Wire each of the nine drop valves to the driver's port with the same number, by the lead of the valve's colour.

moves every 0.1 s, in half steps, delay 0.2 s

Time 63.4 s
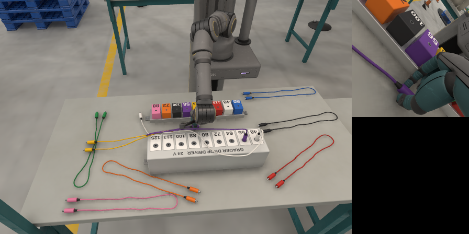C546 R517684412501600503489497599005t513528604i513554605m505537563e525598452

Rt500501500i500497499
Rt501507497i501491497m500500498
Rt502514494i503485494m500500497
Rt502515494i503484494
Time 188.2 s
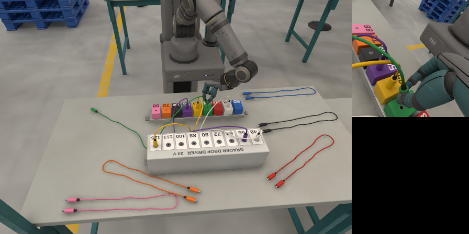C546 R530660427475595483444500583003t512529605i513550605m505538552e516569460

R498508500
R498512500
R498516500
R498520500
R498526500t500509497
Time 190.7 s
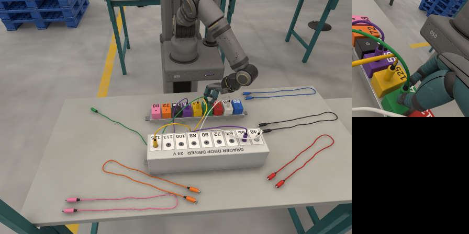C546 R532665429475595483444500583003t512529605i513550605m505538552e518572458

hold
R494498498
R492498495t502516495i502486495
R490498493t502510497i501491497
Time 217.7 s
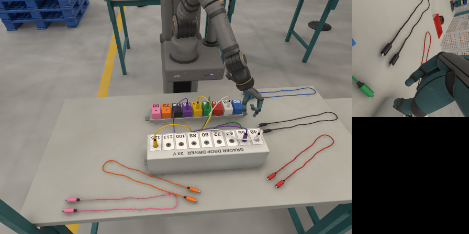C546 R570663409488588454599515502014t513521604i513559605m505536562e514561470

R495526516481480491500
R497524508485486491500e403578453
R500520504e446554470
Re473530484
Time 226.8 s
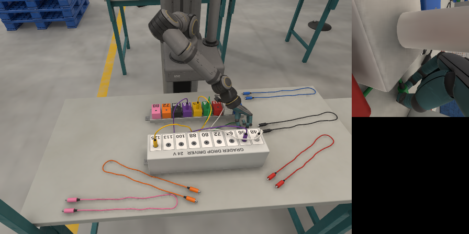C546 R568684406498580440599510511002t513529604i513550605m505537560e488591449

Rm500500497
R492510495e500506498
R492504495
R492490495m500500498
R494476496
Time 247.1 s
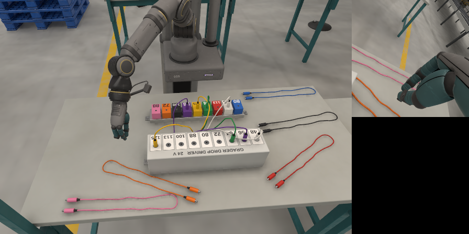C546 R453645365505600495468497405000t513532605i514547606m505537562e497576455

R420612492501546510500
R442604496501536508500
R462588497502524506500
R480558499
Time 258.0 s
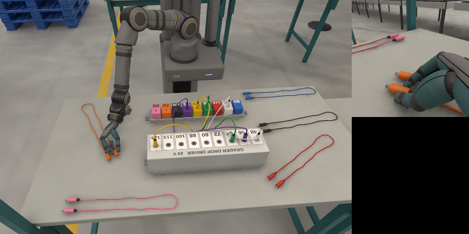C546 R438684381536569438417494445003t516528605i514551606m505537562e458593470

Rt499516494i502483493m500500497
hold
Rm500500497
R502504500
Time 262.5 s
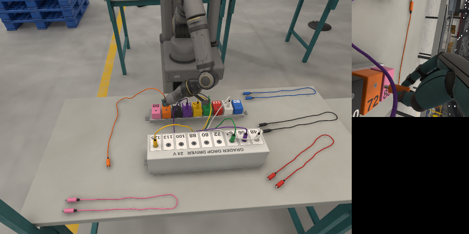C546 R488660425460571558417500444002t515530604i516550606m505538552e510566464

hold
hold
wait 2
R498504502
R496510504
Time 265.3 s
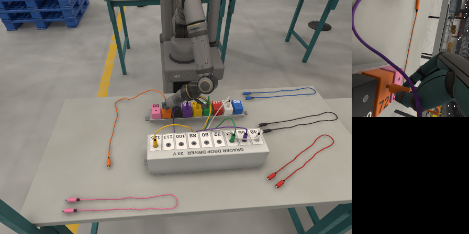C546 R488665425460571559417500444002t514529604i514550606m505538552e510569461

R500510498t500513496i502486495
Rt501516494i502483493
R500506500t502519493i503481492
Rt502521491i504478490
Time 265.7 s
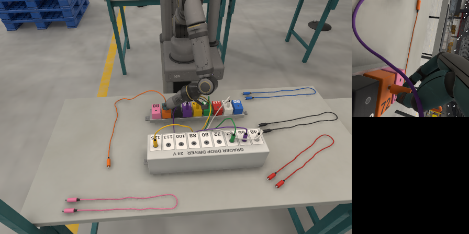C546 R488666425460570559417500444002t513530604i513550605m505538552e510570460

Rt503524490i505476489
Rt503526488i505474487
hold
R500504502t504528486i506471485
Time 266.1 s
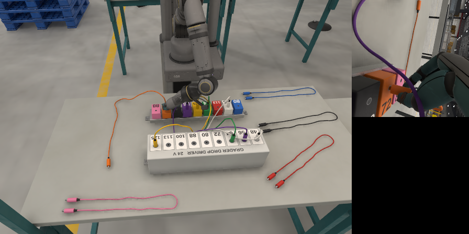C546 R488666425460570559417500444001t512530604i513550605m505538552e510570460

R500506502t505530484i507469483
R500510502i507469482
R500512502t505530484
R500514502i507468482
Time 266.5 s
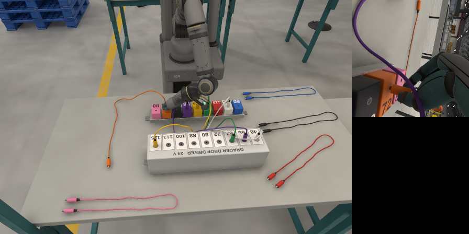C546 R488666425460570559417500444000t512531604i513550605m505538552e511570460

R500514502t505530484
R500514502
R500516502
R500516502
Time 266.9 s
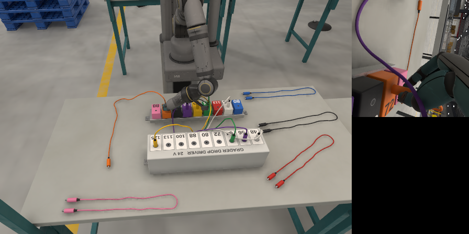C546 R488667425460570559417500444000t512531604i513550605m505538552e511570459

hold
hold
hold
hold
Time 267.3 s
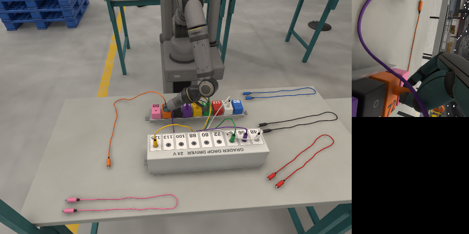C546 R489668425460571558417499444000t509532603i513550605m505538552e511571458

R496502506
R496496506t507522490i505476488m500500502
R496494506t505505498i502492497m500499506
R498494502t504493501i500505500m500500506
R503482492t503491501i500506500m500499507
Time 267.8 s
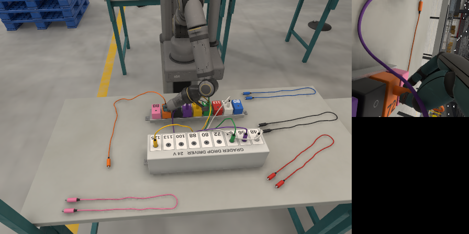C546 R489668425460571558417500444001t510530604i513550605m506537554e511571459

R508468476498502500500t502495501i499503500
R501448458492504495500t500493500i499505500m500499503
R488438447485506491500t500496500m500500502
R468448446475508484500
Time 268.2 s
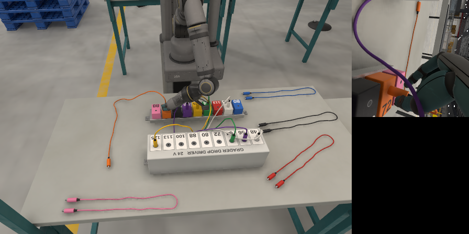C546 R489664422461571558417500444010t513523605i513555605m506536561e511569460

R451470449465510480500t500499500i500501500
R439490456459510477500
R433502459457512477500
R431506461455512477500
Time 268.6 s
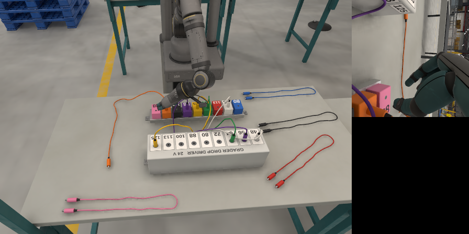C546 R484658414471583548414500448015t513520604i513558605m506536562e507566464

R430508463455512477500
R431510461453512479500
R430510463453512479500
R430512463453512481500
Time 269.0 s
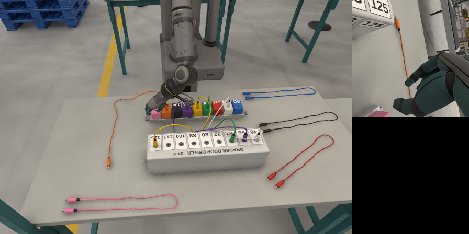C546 R474660407484595528411499454015t513520604i513558605m506536562e502563468

R430512463453512481500
R430512463453512481500
R430512463453510483500
R432512463453510483500
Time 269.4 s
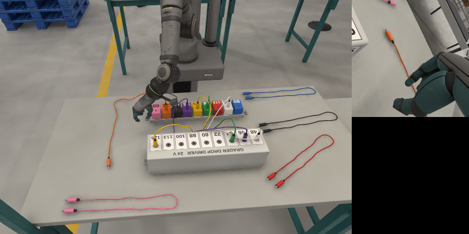C546 R465662402494599508408497460015t513520604i513558605m506536562e499563469

R432514463453510485500
R432514463451512485500
R432514463451512485500
R434516465453510485500
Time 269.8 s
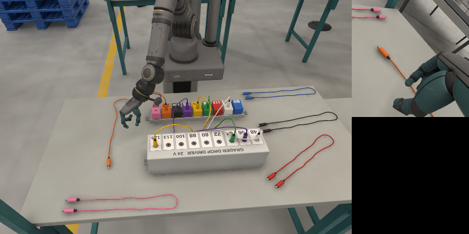C546 R454664395502599483406496466015t513520604i513558605m506536562e495564468

R436518467455510487500
R436520466453510487500
R436520464451510489500
R439524462449510488500
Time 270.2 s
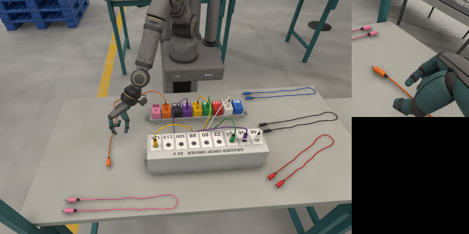C546 R443667389508590457404496473015t513520604i513558605m506536562e488569465

R446532464449510490500
R460540473459508491500
R473546480470506494500
R485536489
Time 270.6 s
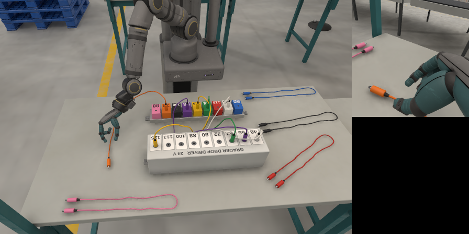C546 R434671383509576435402495480015t513520604i513558605m506536562e471578468

hold
R498508498496500500500
hold
hold
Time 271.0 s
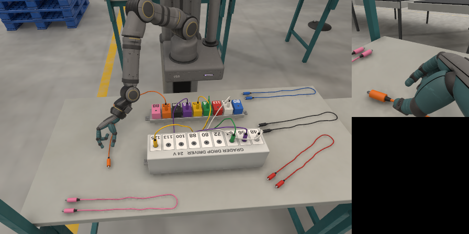C546 R432676381510571430402495481015t513520604i513558605m506536562e466584468

hold
R501508484t500503500i500497500
R504516468498498502500
R505522454t501509498i501492498m500500498
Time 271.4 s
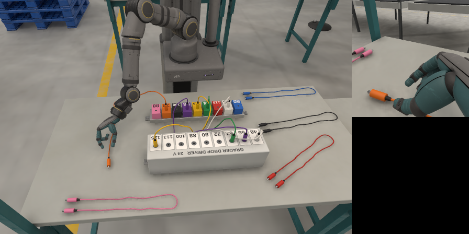C546 R432676381510571430402495481014t513520604i513558605m506536562e465584468

R507526450496498502500t500501500i500499500m499500500
R507532450t500506499i501494499m500500499
R507538454t499498501i499502501m500500501
R504536466t500503499i500496499
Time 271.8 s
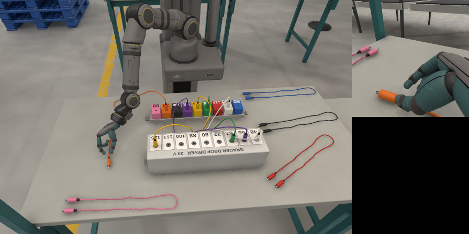C546 R433679375510570429402494480007t513526604i513553605m505536562e466589464

R503530482t499497501i499503501
R503520492
hold
Ri500501500
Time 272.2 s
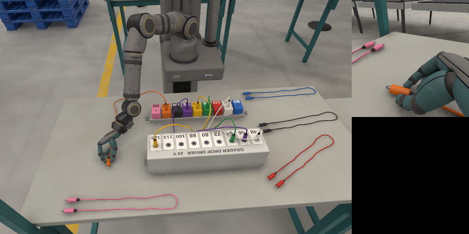C546 R434684370510569428402494480006t514527604i513553605m505536562e466596460

Rt497496501
Rt497501501i500496500
R500508500t497504500i500495500
Ri500494500
Rt497506500i501493500
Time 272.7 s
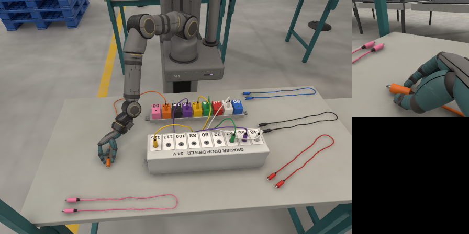C546 R434684370510569428402494480006t516526605i513554606m505537562e466596460

Rt498505498i501495498
Rt498512496i502489496m500500498
R502510498t499517493i503483492m500500497
Rt499518493i503482492
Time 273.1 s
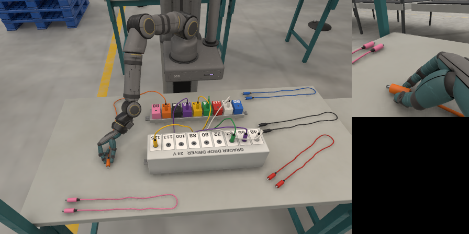C546 R434684370510569428402494480003t516528605i513551607m505537562e466596460

Ri503481492m500500497
Rm500500497
hold
Rm500500497
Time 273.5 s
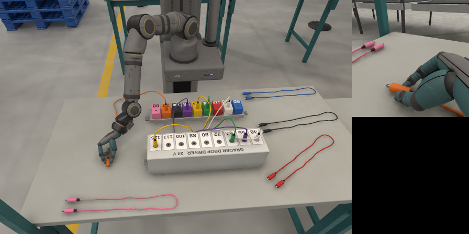C546 R434685370510569428402494480001t517530604i515550606m505537559e466597460

hold
R502500498
R502494498m500500498
R500480498
R500466500
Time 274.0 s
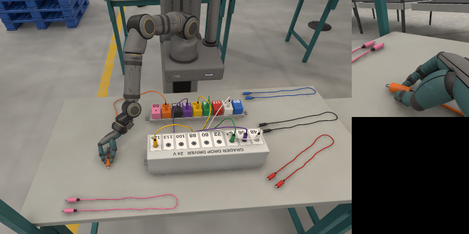C546 R434685370510569428402494480001t517530604i515550606m505537555e466596460

R500450500t500512496i500486495m500501498
R500446502t500507498i499491497
R500456500t501507498i500490497
hold
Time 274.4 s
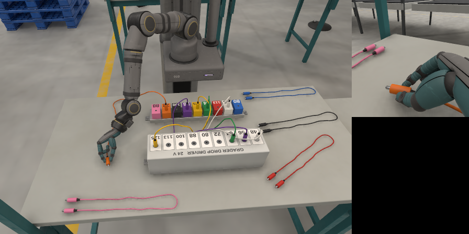C546 R434680370510569429402494480002t514530604i514551606m505537553e468592461

hold
R500496500
hold
hold
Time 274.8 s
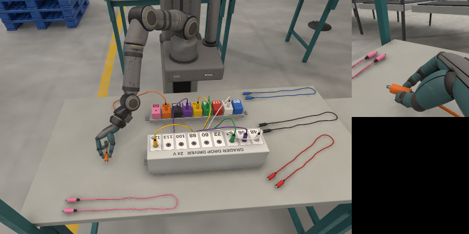C546 R434675370510569429402494480003t515529605i513550606m506538552e468589461

R502474500502496500500t501512496i502488496m500500501
R504450498504490500500t501513495i502487495
R506428498510478503500
R510424499516468503500t501513496
R512424499522460506500
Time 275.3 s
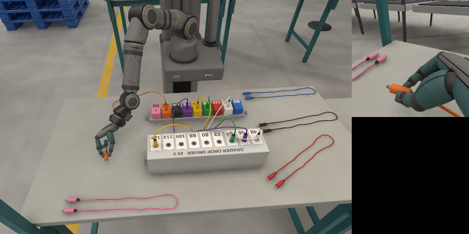C546 R434671370512570430403494478002t515529604i513550606m506538553e469585463

R516424497524456508500
R520424497523454510500
R524426498521452511500
R528428498521452511500
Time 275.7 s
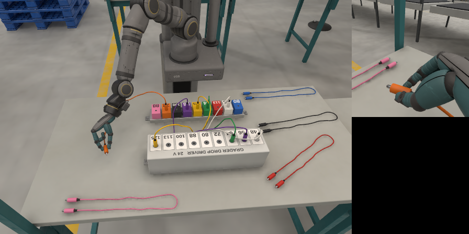C546 R437660370523577441409495458002t515529605i513550605m506538553e471577468

R530430498519452513500
R532430498519452515500
R534432498519454515500
R538432499517454517500t501513496
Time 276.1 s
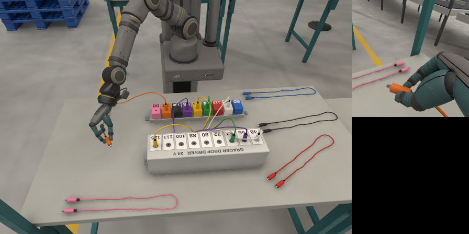C546 R441649370530585457423495436002t515529605i513550605m506538553e472573472

R542436499517454517500
R546438499515452519500
R552442498513452521500
R558446498513452521500
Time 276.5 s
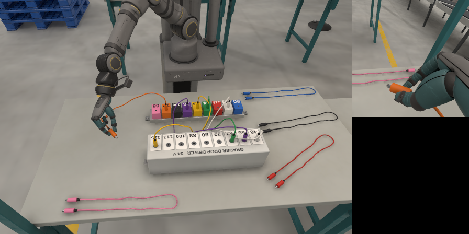C546 R446640370531590471439495421002t516529605i513550605m506538553e473571474

R560450498511454521500
R564456500511454521500
R566462501508454523500
R570468501506452523500
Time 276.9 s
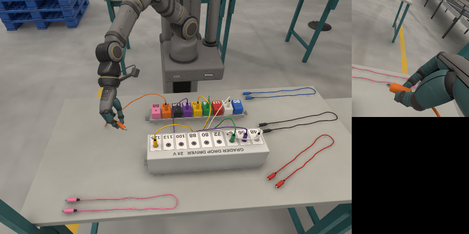C546 R455631370525596486464496407002t516529605i513550605m506538553e475569474

R572472501504452524500
R576476501502452524500
R576480501502452524500
R576484503500452524500
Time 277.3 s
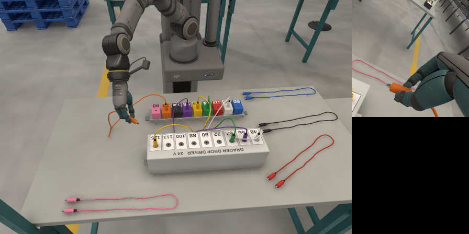C546 R464627371517598494486497401002t516529605i513550605m506538553e477568474

R578488503498454522500
R578492503496454524500
R580494504496454524500
R578498505494452524500
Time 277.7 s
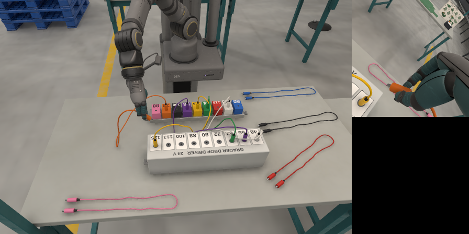C546 R476624371505600497512497401002t516529605i513550605m506538553e480566474

R578500505492452522500
R576502505490452521500
R576502505490454521500
R578504505489454521500
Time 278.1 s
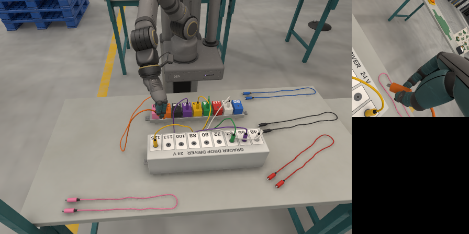C546 R488624372493600495537497407002t516529605i513550605m506538553e482564475

R578506505487452519500
R576508507487452519500
R574512507485452517500
R574514507483452517500
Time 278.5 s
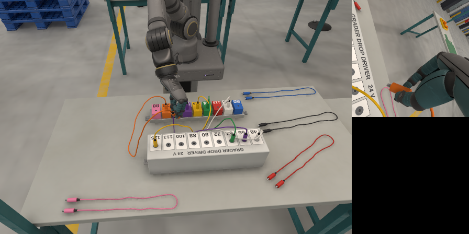C546 R501624372483597484562498421002t516529605i513550605m506538553e484563475

R574518507483452517500
R572520507481452515500
R570524507481452513500
R568530507479454511500
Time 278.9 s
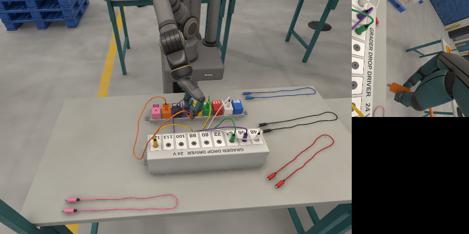C546 R512627373480594471580499440002t516529605i513550605m506538553e483564474

R566534507477454510500
R562540506477452510500
R558544508477452508500
R554548506476452506500
